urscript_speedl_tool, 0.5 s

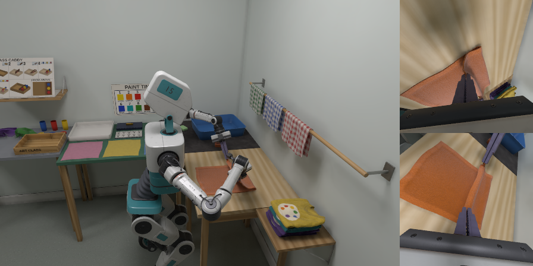R 246 945 1333, 7 81 58, 85 -36 39, 3. L 203 944 1574, 28 81 -52, 93 -36 -6, 2. Base. Camera 1024, 1 44 90, 100 -2 0

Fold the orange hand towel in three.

speedl(in_tool([-0.015, -0.068, 0.046, 0.09, 0.01, -0.25]), a=5) # right
rq_move(254) # right
speedl(in_tool([0.013, -0.067, 0.047, 0.07, -0.01, 0.25]), a=5) # left
rq_move(255) # left
set_base([0.000, 0.000, 0.000])
